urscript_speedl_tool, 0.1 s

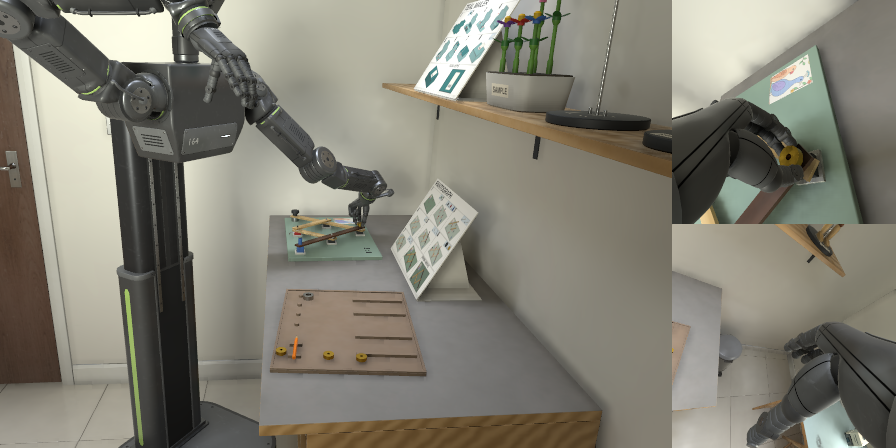R -178 75 925, 0 100 0, 87 0 -50, 81, tips 13 -10 103, 18 89 104, 3 90 105, -11 90 102, -24 88 86. L 110 596 1907, 0 100 -1, 51 0 -86, 17, tips 13 -24 105, 20 -54 106, 5 -54 105, -8 -34 53, -18 -33 48. Base. Camera 657, 1 30 95, 100 -3 0

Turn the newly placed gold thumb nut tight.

speedl(in_tool([-0.007, 0.000, 0.001, 0.00, 0.00, 0.00]), a=5) # right
rq_move(0) # right
set_thumb([0.000, 0.000, 0.000]) # right
set_index([0.000, 0.000, 0.000]) # right
set_middle([0.000, 0.000, 0.000]) # right
set_ring([0.000, 0.000, 0.000]) # right
set_little([0.000, 0.000, 0.000]) # right
speedl(in_tool([-0.009, 0.004, 0.000, -0.07, 0.00, 1.88]), a=5) # left
rq_move(247) # left
set_thumb([0.004, -0.022, -0.010]) # left
set_index([-0.008, 0.009, 0.000]) # left
set_middle([0.000, 0.012, 0.000]) # left
set_ring([0.000, 0.000, 0.000]) # left
set_little([0.000, 0.000, 0.000]) # left
set_base([0.000, 0.000, 0.00])
